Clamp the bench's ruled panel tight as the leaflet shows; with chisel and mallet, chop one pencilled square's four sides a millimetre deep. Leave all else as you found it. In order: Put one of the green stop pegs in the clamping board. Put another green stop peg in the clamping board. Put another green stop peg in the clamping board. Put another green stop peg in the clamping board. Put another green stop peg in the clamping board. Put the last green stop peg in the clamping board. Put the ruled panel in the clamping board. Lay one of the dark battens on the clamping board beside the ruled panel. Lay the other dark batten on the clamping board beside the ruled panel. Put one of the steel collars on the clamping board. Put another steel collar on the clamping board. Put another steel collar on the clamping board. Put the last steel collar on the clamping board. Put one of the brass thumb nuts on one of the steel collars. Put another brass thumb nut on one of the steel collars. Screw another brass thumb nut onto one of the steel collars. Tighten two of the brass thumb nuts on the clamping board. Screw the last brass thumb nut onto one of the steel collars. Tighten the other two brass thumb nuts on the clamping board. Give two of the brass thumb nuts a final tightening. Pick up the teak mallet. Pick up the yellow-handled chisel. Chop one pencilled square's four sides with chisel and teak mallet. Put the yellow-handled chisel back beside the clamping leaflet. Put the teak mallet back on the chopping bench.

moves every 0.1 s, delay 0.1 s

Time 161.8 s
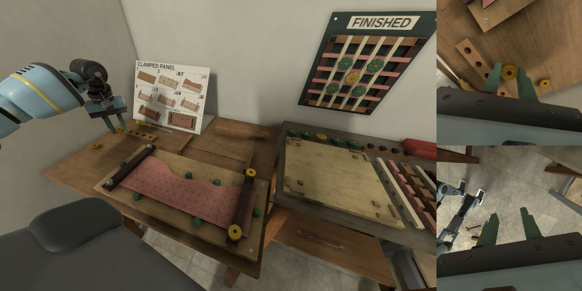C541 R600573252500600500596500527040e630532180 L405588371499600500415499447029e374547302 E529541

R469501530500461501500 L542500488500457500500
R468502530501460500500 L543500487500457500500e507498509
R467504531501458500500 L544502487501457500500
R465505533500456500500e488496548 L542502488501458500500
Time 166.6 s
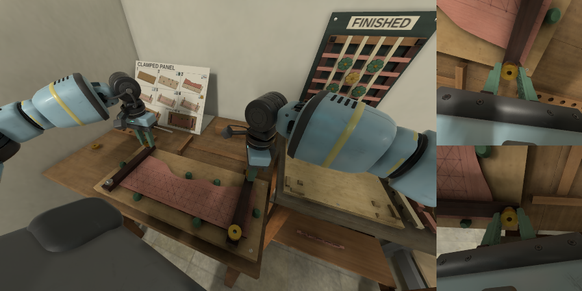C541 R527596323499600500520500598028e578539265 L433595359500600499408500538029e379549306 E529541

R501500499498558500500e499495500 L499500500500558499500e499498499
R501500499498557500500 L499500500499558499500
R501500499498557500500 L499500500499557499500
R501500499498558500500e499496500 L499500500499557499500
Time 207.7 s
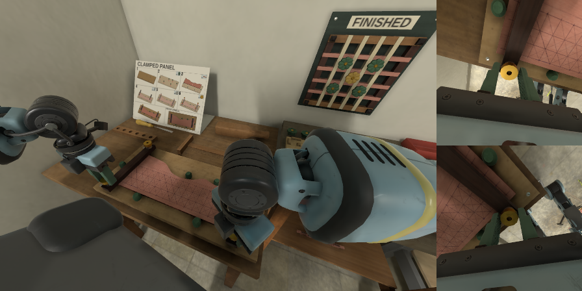C541 R511596282500600500557500418038e585540261 L417596318500600500596500471039e358540269 E529541

hold
R500494500500499500500 L500494500500499500500
R501484502500497500500 L501484501500497500500
R502482504500491500500 L502482504500490500500
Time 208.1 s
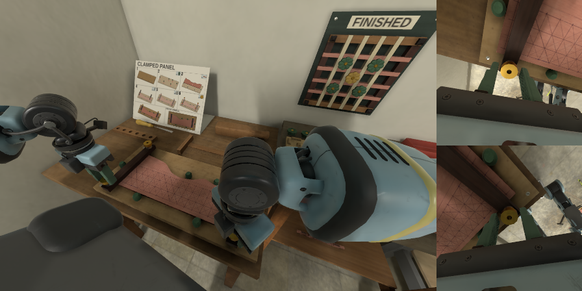C541 R511595282500600500557500418038e585540261 L417594318500600500596500472039e358540269 E529541

R503489507500480500500 L502489506500480500500
R504496511500470500500 L503496509500470500500
R505498514500461500500e500501500 L505499512500461500500e504506514
R506498515500456500500 L505499514500455500500
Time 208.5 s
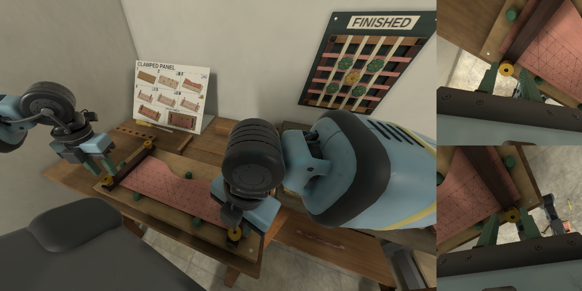C541 R512590286500600500586500449038e585538261 L419590322500600500599500515039e359541273 E529541

R507498517501452500500 L505498515500452501500
R507499518501451500500 L505499515500451501500
R507499518501450500500e500501500 L506499515501451501500
R506499517500450500500 L506499515501450500500
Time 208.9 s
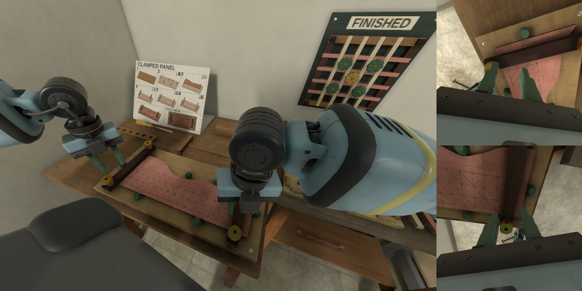C541 R515590294500600501598500518038e585540261 L421589328500600500564500576039e361542280 E529541

R507498517500450500500 L506498515501450500500
R507499517501450500500 L506499515500450500500
R507500518501450500500 L506499515500450501500
R507500518501450500500e497502502 L505500515500450501500
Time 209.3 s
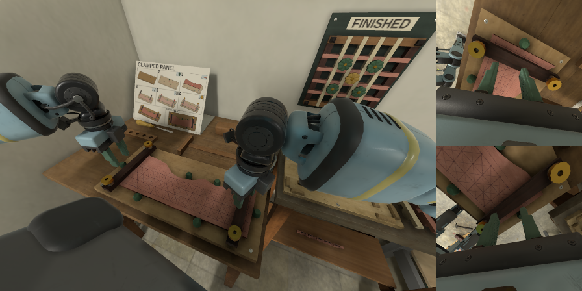C541 R518590300500600500567500574038e585542262 L423589334500600500505500600039e363543285 E529541

R506499518501450500500e496498502 L505500515501451500500
R506499517501450500500 L506500515501451500500
R507500517501450500500 L506499515501450501500
R507502517500451500500 L506500515500450501500
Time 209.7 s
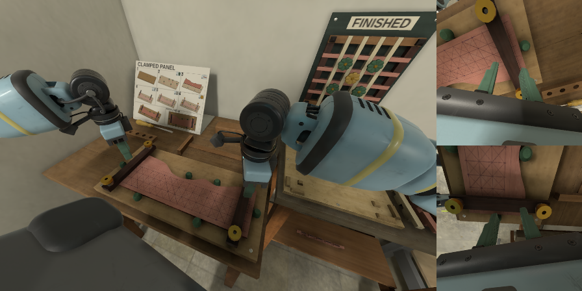C541 R522589309499600500490500600038e583543263 L426588341500600500429500571039e368545292 E529541

R507501518501451500500e494500503 L506500515500450500500
R507501518501450500500e495498502 L505501515501450500500
R507501517501450500500e495500502 L506501515501450500500
R506502516501453500500e492501504 L506501515500450500500
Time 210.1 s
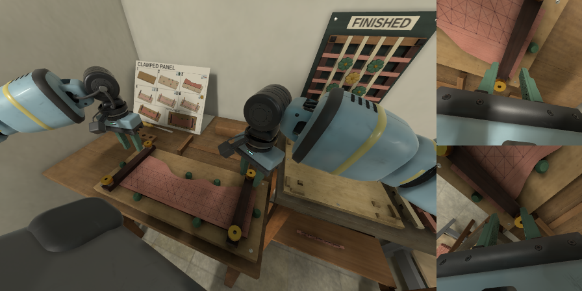C541 R524589315499600500433500574038e581543263 L428588347500600500401500513039e370547296 E529541

R506502515501457500500e492501504 L506501515500450501500
R505502512501464500500e494500503 L505501515501451501500
R503502509501472500500 L506502515501451501500
R502507506501482500500 L505501514501453500500
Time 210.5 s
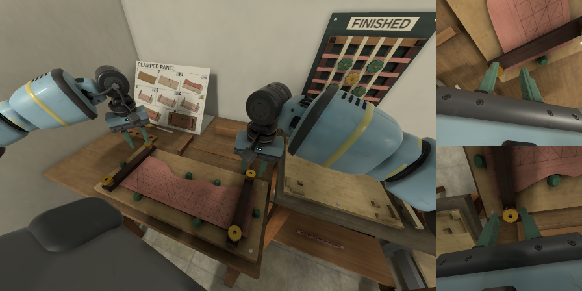C541 R527591321500600500403500524038e579544264 L431589353500600500418500443039e375549302 E529541

R501517503500491500500 L505501513500457500500e507499509
R501519501 L504502510500464500500e507500507
L503501508501472500500e505502505
R500501501 L502508504500482500500e502502502
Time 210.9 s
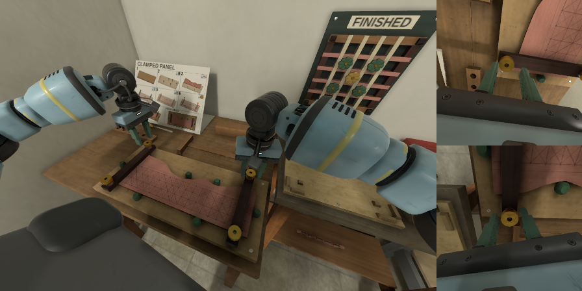C542 R527596322500600500401500512038e578547265 L433590359500600500468500405039e379550306 E529541

L501517503500491500500
L500518501
L500510500
hold
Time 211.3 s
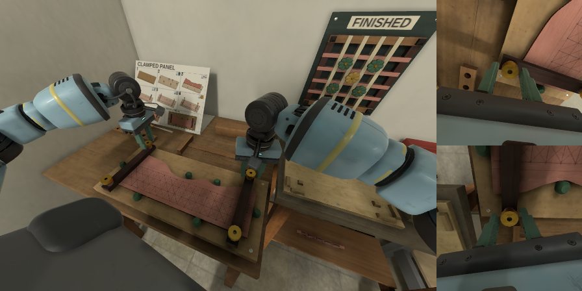C541 R527596323500600500401500512038e578547265 L433595359500600500475500403039e379551306 E529541

hold
R500500500500524500462 L500500500500525500462
R500500500500549500500e502499499 L500500501500550500500
R500500500500559500500 L500500500500559500500
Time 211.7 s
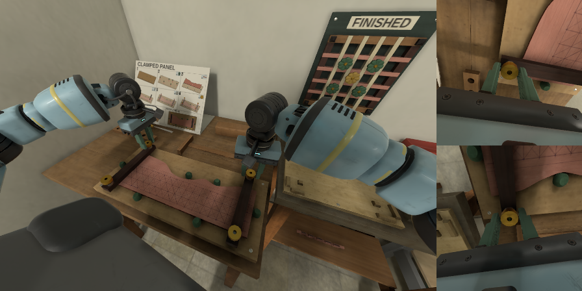C541 R527596323500600500406500535030e578547265 L433595359500600500452500412030e379551306 E529541

R501500500499560500500 L500500500500560499500
R501500500499560500500e500500500 L500500500499560499500
R501500499499561500500 L500500500499560500500
R501500499499561500500 L500500500500560500500
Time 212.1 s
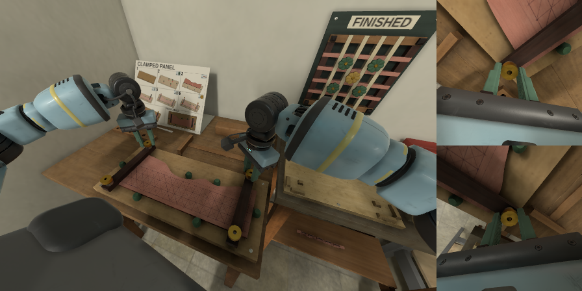C541 R527596323499600501479499598029e578547265 L433595359500600500400500492029e379551306 E529541

R502500499498560500500e500499500 L499500500500560500500e499497499
R502500498498560500500 L499500500499560500500
R502500498498560500500 L499500500499560500500
R502500498498560500500e500500500 L499500500499560499500
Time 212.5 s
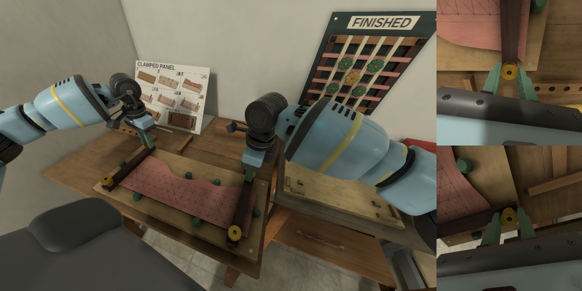C541 R527596323499600501554499584029e578547265 L433596359499600500424499565029e379551306 E529541

R501500498498560500500 L499500500499560499500
R501500497498561500500 L499500500499560499500
R501500497498561501500e501500500 L499500501499561500500
R500500497498560501500 L499500501500560500500
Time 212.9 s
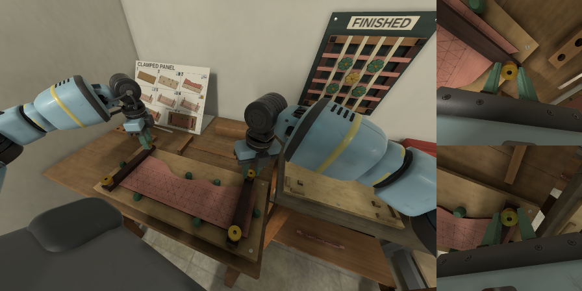C541 R527596323500600502600500499029e578547265 L434596359500600500514500599029e379551306 E529541

R500500497498557501500 L499500501500557500500
R500500497498543501500e500500500 L499500501500544500500e500497500
R500500497498528501500 L499500501500529500500
R499500497499522501500 L499500501500522500500
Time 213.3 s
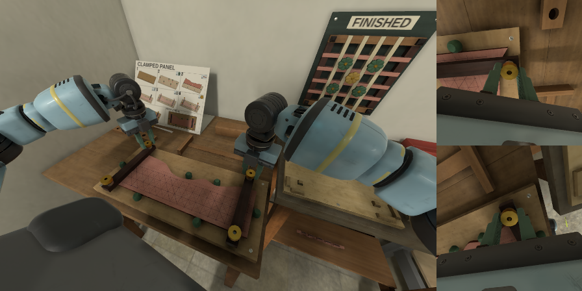C541 R527596323500600501579500439029e578547265 L433596359500600500571500571029e378551306 E529541

R500500500500498500500 L500500500500498500500
hold
hold
hold
